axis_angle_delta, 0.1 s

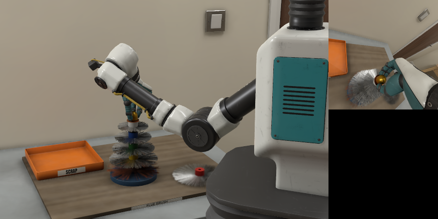R 537 -395 980, 0 0 -100, 3 -100 0, 24, tips 15 27 124, 24 67 125, 6 65 125, -10 40 66, -22 39 59. Base. Camera -97 1001 1468, 34 -89 -29, -93 -36 0

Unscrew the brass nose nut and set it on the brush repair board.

position: 0.0 -0.1 0.0; rotation: 0.00 0.00 1.00 25.4; gripper: 0.7; thumb: 0.1 1.5 -0.3; index: -0.1 -0.6 -0.1; middle: 0.0 -0.6 -0.2; ring: 0.0 0.0 -0.2; little: 0.1 0.0 -0.2
base: 0.0 0.0 0.0
